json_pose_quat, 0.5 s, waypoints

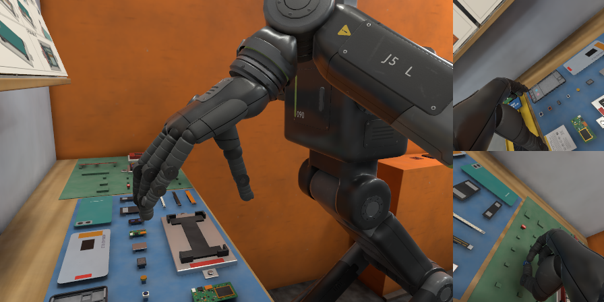R 410 -268 39, 3 -3 -100, 100 -2 3, 0, tips 17 35 106, 19 55 108, 7 45 63, -10 43 56, -22 42 51. L 432 319 186, 0 0 -100, -100 0 0, 96, tips 15 12 123, 21 -106 124, 4 -106 125, -13 -107 122, -28 -104 102. Base. Camera 503 635 316, -30 -93 -23, -95 30 3
{"right": {"position": [0.410, -0.268, 0.039], "rotation": [0.020, 0.715, 0.699, 0.003], "gripper": 0.000, "thumb": [0.017, 0.035, 0.106], "index": [0.019, 0.055, 0.108], "middle": [0.007, 0.045, 0.063], "ring": [-0.010, 0.043, 0.056], "little": [-0.022, 0.042, 0.051]}, "left": {"position": [0.432, 0.319, 0.186], "rotation": [0.002, 0.707, -0.707, -0.001], "gripper": 0.096, "thumb": [0.015, 0.012, 0.123], "index": [0.021, -0.106, 0.124], "middle": [0.004, -0.106, 0.125], "ring": [-0.013, -0.107, 0.122], "little": [-0.028, -0.104, 0.102]}, "base": [0.000, 0.000, 0.000]}

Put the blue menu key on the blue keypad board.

{"right": {"position": [0.437, -0.405, 0.050], "rotation": [0.023, 0.718, 0.693, -0.061], "thumb": [0.019, 0.040, 0.104], "index": [0.019, 0.050, 0.105], "middle": [0.007, 0.045, 0.062], "ring": [-0.011, 0.043, 0.055], "little": [-0.021, 0.042, 0.051]}, "left": {"position": [0.431, 0.318, 0.187]}}
